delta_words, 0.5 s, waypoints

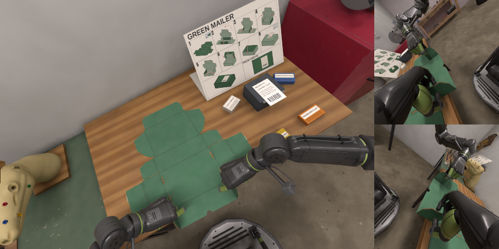R 41 683 105, -10 99 -4, -91 -11 -39, 11, tips 17 27 106, 18 63 108, 6 44 65, -10 42 57, -22 41 52. L -162 685 8, 10 99 4, -89 11 -44, 9, tips 17 -30 106, 17 -65 108, 6 -44 64, -10 -41 57, -22 -41 51. Base. Camera 729, -15 88 46, 99 17 0

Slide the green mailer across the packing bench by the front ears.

R right 0 tipaway 0 open 19t498489501i498515500m500499509r500497507l500499505 L right 0 open 20t499514501i498487500m499501515r500500506l500501505 B500500500
